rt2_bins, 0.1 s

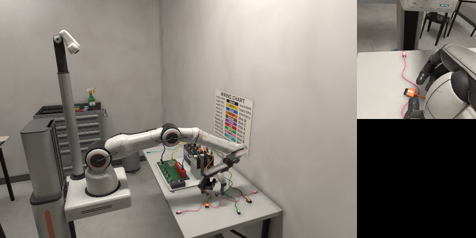R 611 -133 56, -23 -39 -89, -87 49 1, 16, tips 25 40 155, 25 93 157, 9 62 105, -14 57 93, -31 56 84. Base. Camera 89 -1040 814, 33 90 -29, 94 -35 -1

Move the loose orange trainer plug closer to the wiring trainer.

0 128 128 125 127 129 128 225 128 128 128 128 128 128 128 128 128 128 128 128 128 128 128 128 128 128
